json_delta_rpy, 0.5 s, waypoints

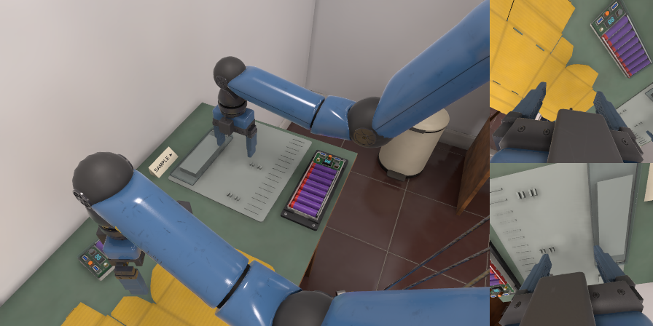R 563 -297 59, -1 0 -100, 99 -15 -1, 84. L 571 109 148, 0 1 -100, 33 -94 -1, 94. Camera 286 310 717, 26 -62 -74, -93 -35 -3

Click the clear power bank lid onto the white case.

{"right": {"position": {"x": 89.2, "y": 9.3, "z": -15.6}, "rotation": {"roll": 0.0, "pitch": -0.5, "yaw": 0.0}}, "left": {"position": {"x": 0.2, "y": 0.0, "z": -0.2}, "rotation": {"roll": 0.0, "pitch": 0.1, "yaw": 0.0}}}
